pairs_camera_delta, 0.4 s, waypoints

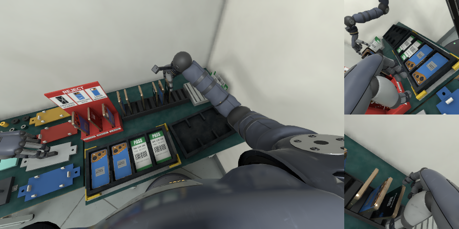R -23 -172 695, -6 54 84, -35 -80 49, 61, tips 15 -5 124, 15 98 125, 6 43 74, -10 40 66, -22 39 60. L -475 142 455, 16 46 87, -97 24 5, 28, tips 15 -26 125, 23 -68 125, 6 -68 125, -10 -40 66, -21 -39 60. Base. Camera 674, 0 -52 -85

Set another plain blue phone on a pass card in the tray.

R: position x=-1 y=+8 z=+13 rotation rx=+0.1 ry=+0.0 rz=+0.0 grip=-25 thumb thumb_x=+0 thumb_y=+11 thumb_z=+0 index index_x=+0 index_y=-10 index_z=+0 middle middle_x=+0 middle_y=+0 middle_z=-1 ring ring_x=+0 ring_y=+0 ring_z=+0 little little_x=+0 little_y=+0 little_z=+0 | L: position x=+0 y=+0 z=+0 grip=+1 thumb thumb_x=+0 thumb_y=+0 thumb_z=+0 index index_x=+0 index_y=+0 index_z=+0 middle middle_x=+0 middle_y=+0 middle_z=+0 little little_x=+0 little_y=+0 little_z=+0 | base forward=+0 left=+0 turn_left=+0.0
